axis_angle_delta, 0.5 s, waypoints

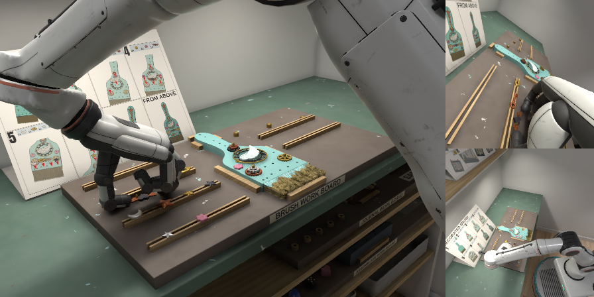R 616 -171 820, 0 -3 -100, -55 -83 3, 28, tips 23 32 154, 23 101 156, 9 62 106, -14 57 94, -30 56 84. Base. Camera 183 320 1205, 44 -80 -41, -89 -46 -4

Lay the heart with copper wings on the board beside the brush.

position: 0.0 0.0 0.1; rotation: -0.16 -0.25 0.96 0.4; gripper: 2.0; thumb: 0.1 0.4 -0.1; index: 0.1 -0.4 -0.1; middle: 0.0 0.0 -0.1; ring: 0.0 0.0 0.0; little: 0.0 0.0 0.0
base: 0.0 0.0 0.0
